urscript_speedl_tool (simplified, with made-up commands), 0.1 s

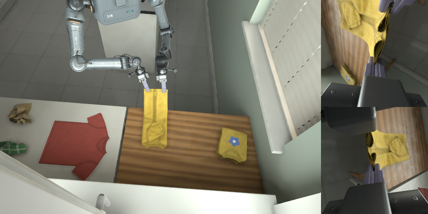R -31 1176 889, 39 73 -56, -5 -60 -80, 4. L 85 1174 881, 14 79 -59, 5 59 80, 5. Base. Camera 2093, 4 84 53, 100 -5 0

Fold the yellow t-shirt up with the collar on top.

right: speedl(in_tool([0.028, 0.035, -0.052, 0.21, 0.00, 0.09]), a=5)
right: rq_move(252)
left: speedl(in_tool([-0.011, -0.035, -0.059, -0.21, -0.01, 0.04]), a=5)
left: rq_move(244)
set_base([0.000, 0.000, 0.00])
